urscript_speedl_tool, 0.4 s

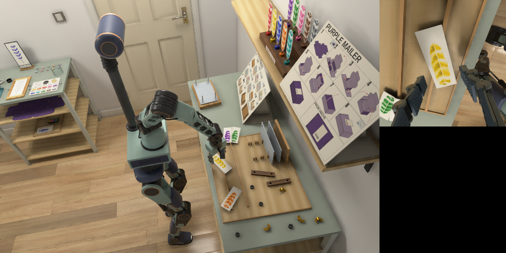R -7 1325 971, 1 98 20, -82 13 -56, 66. Base. Camera 1399, -9 73 67, 99 12 0

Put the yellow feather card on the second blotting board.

speedl(in_tool([0.024, -0.006, 0.080, 0.01, 0.03, -0.01]), a=5)
rq_move(133)
set_base([0.000, 0.000, 0.000])
